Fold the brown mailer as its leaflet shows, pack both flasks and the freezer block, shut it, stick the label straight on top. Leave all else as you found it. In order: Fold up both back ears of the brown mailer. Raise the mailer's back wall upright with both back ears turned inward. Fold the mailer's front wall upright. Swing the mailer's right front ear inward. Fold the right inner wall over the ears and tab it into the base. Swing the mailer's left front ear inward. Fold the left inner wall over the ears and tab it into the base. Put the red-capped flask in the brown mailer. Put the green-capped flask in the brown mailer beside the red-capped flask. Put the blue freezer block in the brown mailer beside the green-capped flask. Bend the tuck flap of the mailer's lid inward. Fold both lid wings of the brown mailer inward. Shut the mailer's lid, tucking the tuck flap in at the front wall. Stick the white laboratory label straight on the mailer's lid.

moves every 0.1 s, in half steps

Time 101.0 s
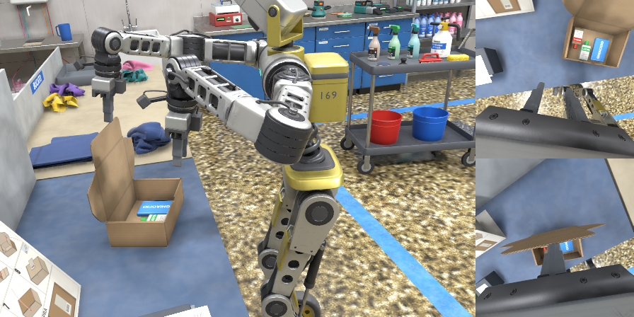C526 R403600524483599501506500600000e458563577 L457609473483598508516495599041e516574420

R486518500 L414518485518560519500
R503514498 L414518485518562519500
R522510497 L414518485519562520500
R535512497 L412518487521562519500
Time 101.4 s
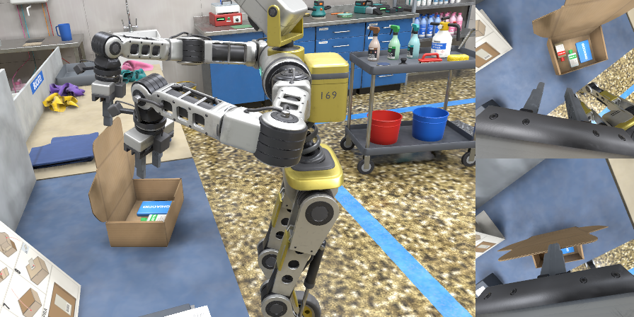C526 R404602524482598501506500600000e458565578 L439613469479593531559487579041e513575420

R542518497e485510540 L411518485520562518500e443504513
R555530495 L411518485518562519500
R568542496 L414518485519562520500
R558558495 L417518488517558517500
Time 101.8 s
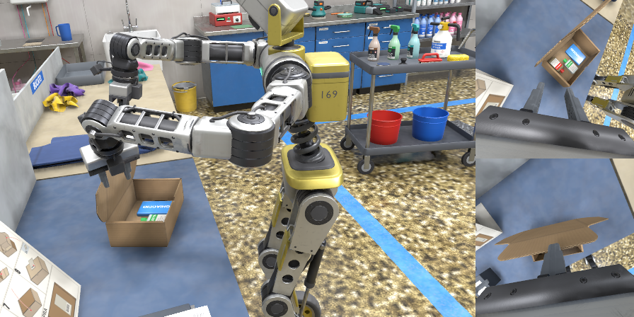C526 R416604524481598501506500600000e454567587 L421616466486584552590488542041e498577425

R537570496 L422518487516552516500
R520568498 L433516491515544514500
R513548498 L452514498511534512500
R509538499 L466512500507528510500
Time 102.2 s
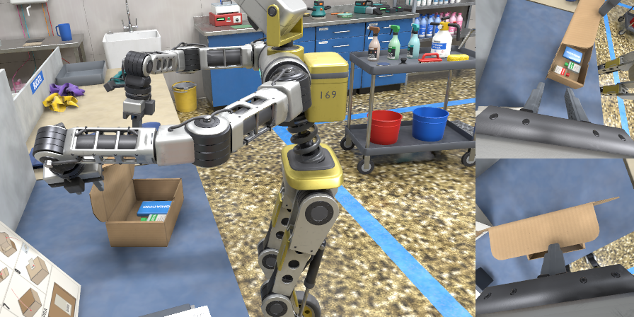C526 R422616523483598501506500600000e453574590 L407620464498577564599495509041e480581436

R506538498 L467512499506524508500
R500540500 L469516505506522505500
R483538500 L483524517505512504500
R470538502 L495530523501504502500
